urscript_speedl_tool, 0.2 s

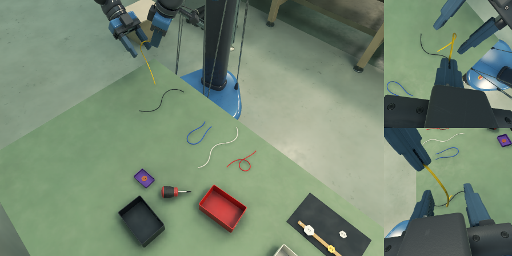R -180 597 769, 56 59 -59, -72 0 -69, 50. L -124 555 754, -37 93 8, 20 0 98, 2. Base. Camera 1634, 0 81 59, 100 0 0

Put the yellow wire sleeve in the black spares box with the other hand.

speedl(in_tool([0.002, -0.001, -0.003, 0.00, 0.00, 0.00]), a=5) # right
rq_move(228) # right
speedl(in_tool([0.000, 0.000, 0.000, 0.00, 0.00, 0.00]), a=5) # left
rq_move(255) # left
set_base([0.000, 0.000, 0.00])
